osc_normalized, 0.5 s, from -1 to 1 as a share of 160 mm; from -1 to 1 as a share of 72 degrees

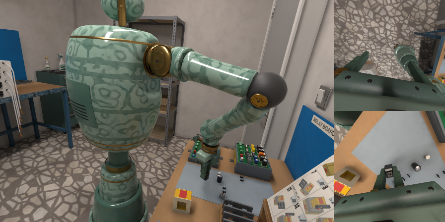R 166 -385 66, 1 0 -100, 99 -13 1, 20. L 365 437 439, 0 -1 -100, 0 -100 1, 110. Base. Camera -448 -634 554, 74 59 -32, 64 -77 7

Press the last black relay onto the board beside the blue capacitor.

[0.419, -0.026, 0.028, -0.001, 0.001, -0.576, 0.99, 0.000, 0.000, 0.000, 0.000, 0.000, 0.000, -1.00, 0.000, 0.000, 0.000]
